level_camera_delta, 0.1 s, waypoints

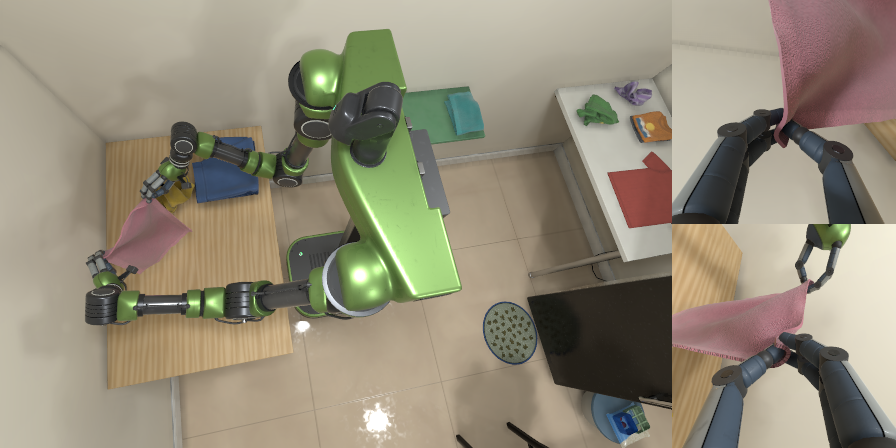R -499 1099 405, -67 31 -68, -21 -95 -22, 0, tips 0 -7 145, 12 3 146, -12 4 147. L -610 1098 207, -55 34 76, 20 94 -28, 0, tips 0 4 145, 12 -5 147, -12 -3 146. Base. Camera 1524, 8 95 29, 100 -9 0

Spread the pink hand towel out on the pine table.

R500500500500500500501t500531479i500476486m500473484 L500500500t500469479i500527484m500523486 B500500500
